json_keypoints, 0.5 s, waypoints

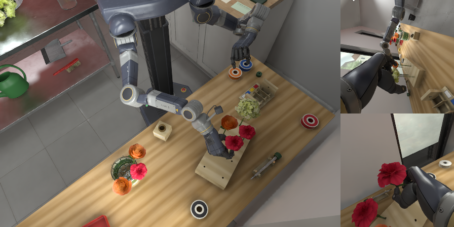R 773 -14 1060, 38 67 -63, 88 -47 3, 0, tips 18 36 106, 19 52 108, 6 43 67, -10 40 60, -20 38 55. L 438 233 1108, 63 -16 -76, -6 97 -25, 48, tips 15 -4 125, 15 -90 126, 6 -44 74, -10 -41 66, -21 -39 60. Base. Camera 954 -324 1938, -45 15 -88, 42 90 -6
{"right": {"points": [727.5, -94.2, 1136.6, 764.6, -9.0, 1060.1, 782.2, -18.4, 1060.8], "thumb": [17.6, 35.5, 105.9], "index": [19.3, 51.8, 108.1], "middle": [6.4, 43.3, 66.9], "ring": [-10.1, 39.9, 60.3], "little": [-20.5, 38.5, 54.7]}, "left": {"points": [362.5, 252.5, 1199.3, 436.4, 266.0, 1099.7, 440.2, 200.5, 1116.7], "thumb": [14.7, -3.9, 124.7], "index": [14.8, -89.7, 125.6], "middle": [6.2, -43.7, 74.2], "ring": [-9.8, -40.5, 65.9], "little": [-21.0, -39.1, 59.6]}, "base": [0.0, 0.0, 0.000]}

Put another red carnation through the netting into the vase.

{"right": {"points": [661.3, -261.5, 1212.7, 701.2, -175.0, 1139.0, 718.3, -185.5, 1138.7], "thumb": [18.2, 39.1, 104.3], "index": [19.9, 48.1, 106.2], "middle": [6.3, 43.3, 66.8], "ring": [-10.4, 40.3, 60.0], "little": [-19.7, 38.3, 54.7]}, "left": {"points": [362.1, 251.3, 1199.8, 436.0, 264.9, 1100.3, 439.7, 199.4, 1117.2], "index": [14.8, -90.1, 125.6], "middle": [6.2, -43.7, 74.1], "little": [-21.5, -39.4, 59.3]}}
